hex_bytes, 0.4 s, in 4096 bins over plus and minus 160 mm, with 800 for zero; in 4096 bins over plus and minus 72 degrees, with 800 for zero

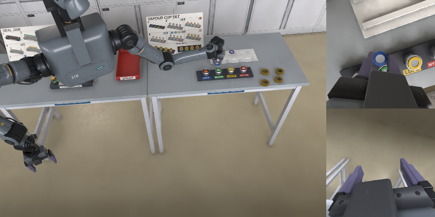R -678 1131 598, 0 100 0, -89 0 -45, 94. L 307 1191 1394, 12 96 25, 89 0 -45, 37. Base. Camera 1265, -5 77 64, 100 6 0

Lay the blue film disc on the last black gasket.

800800800800800800000800800800800800800A8B5D047D797
